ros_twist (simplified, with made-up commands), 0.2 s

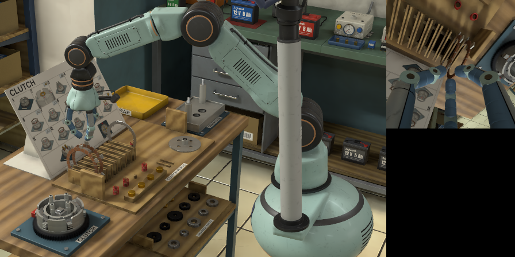R 560 185 176, 0 0 -100, 0 100 0, 16, tips 0 -16 146, 14 8 146, -14 8 146. Base. Camera -476 1502 1049, 41 -79 -46, -88 -47 3

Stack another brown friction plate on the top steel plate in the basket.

twist: {linear: {x: 0.000, y: 0.000, z: -0.040}, angular: {x: 0.00, y: 0.00, z: 0.00}}
gripper: {position: 0.016}
thumb: {thumb_x: 0.000, thumb_y: 0.000, thumb_z: 0.000}
index: {index_x: 0.000, index_y: 0.000, index_z: 0.000}
middle: {middle_x: 0.000, middle_y: 0.000, middle_z: 0.000}
cmd_vel: {linear: {x: 0.000, y: 0.000}, angular: {z: 0.00}}
